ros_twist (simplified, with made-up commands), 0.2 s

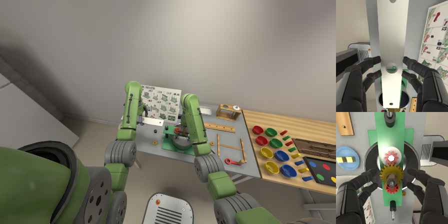R 541 -1 180, 0 0 -100, -100 0 0, 68, tips 19 -42 146, 18 42 146, -18 43 146, -18 -43 147. L 521 291 226, 0 0 -100, 100 1 0, 44, tips 19 29 146, 18 -30 146, -18 -30 146, -18 30 146. Base. Camera 111 18 829, 64 14 -75, 22 -98 0

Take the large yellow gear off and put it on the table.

right_twist: {linear: {x: 0.004, y: 0.002, z: -0.067}, angular: {x: 0.00, y: -0.04, z: -0.04}}
right_gripper: {position: 0.069}
right_thumb: {thumb_x: 0.000, thumb_y: 0.000, thumb_z: 0.000}
right_index: {index_x: 0.000, index_y: 0.000, index_z: 0.000}
right_middle: {middle_x: 0.000, middle_y: 0.000, middle_z: 0.000}
right_ring: {ring_x: 0.000, ring_y: 0.000, ring_z: 0.000}
left_twist: {linear: {x: 0.000, y: 0.000, z: 0.000}, angular: {x: 0.00, y: 0.00, z: 0.00}}
left_gripper: {position: 0.029}
left_thumb: {thumb_x: 0.000, thumb_y: 0.000, thumb_z: 0.000}
left_index: {index_x: 0.000, index_y: 0.000, index_z: 0.000}
left_middle: {middle_x: 0.000, middle_y: 0.000, middle_z: 0.000}
left_ring: {ring_x: 0.000, ring_y: 0.000, ring_z: 0.000}
cmd_vel: {linear: {x: 0.000, y: 0.000}, angular: {z: 0.00}}
